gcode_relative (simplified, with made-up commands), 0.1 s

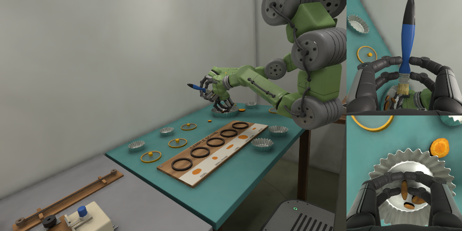R 554 -110 14, 1 -26 -97, -100 -5 0, 0, tips 18 -7 131, 18 6 132, -18 15 130, -18 -15 130. L 508 137 205, 96 5 -28, 27 -43 86, 10, tips 18 15 130, 18 -11 130, -18 -18 130, -18 19 130. Base. Camera -169 890 413, 75 -59 -30, -65 -74 -15

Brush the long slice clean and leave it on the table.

T1 G91 G1 X-1.8 Y0.3 Z15.5 A0.0 B0.0 C0.0 S0.5
T1 M100 (middle) 0.0 -1.0 0.0
T1 M100 (ring) 0.0 1.0 0.0
T2 G91 G1 X0.0 Y0.0 Z0.0 A0.0 B0.0 C0.0 S0.0
